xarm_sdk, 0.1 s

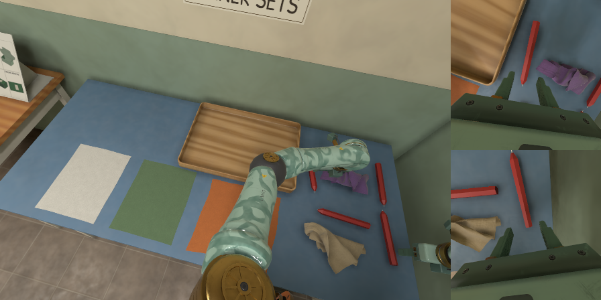R 528 -166 110, 14 8 -99, 49 -87 0, 55. L 609 200 123, 23 14 -96, 59 -81 2, 46. Base. Camera 42 271 874, 44 30 -85, 63 -78 5
right.set_servo_cartesian([527.7, -165.9, 109.7, 179.8, -9.4, 29.6])
right.set_gripper_position(425)
left.set_servo_cartesian([608.7, 200.2, 122.9, 178.7, -15.3, 36.5])
left.set_gripper_position(355)
base.move(0.0, 0.0, 0.0)

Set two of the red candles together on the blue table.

right.set_servo_cartesian([527.5, -166.2, 109.7, 179.8, -9.4, 29.6])
base.move(6.9, 4.8, 0.0)
